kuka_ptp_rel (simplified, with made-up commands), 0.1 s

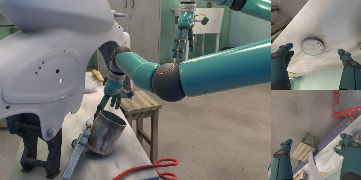R joints 144 58 -77 97 105 -97 -19, 565 -81 285, 0 0 -100, 0 100 0, 126, tips 0 -75 146, 12 74 147, -12 74 147. L joints 106 41 -47 61 -130 80 135, 779 154 68, 34 1 -94, -13 99 -3, 122, tips 0 70 146, 12 -69 146, -12 -69 146. Torso joints 111. Camera 211 855 452, 50 -81 -31, -85 -53 0

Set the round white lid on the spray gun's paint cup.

L: PTP_REL {A1 0.21, A2 -0.57, A3 0.23, A4 -1.88, A5 0.35, A6 -0.83, A7 -0.79}
L: GRIP(121.9)
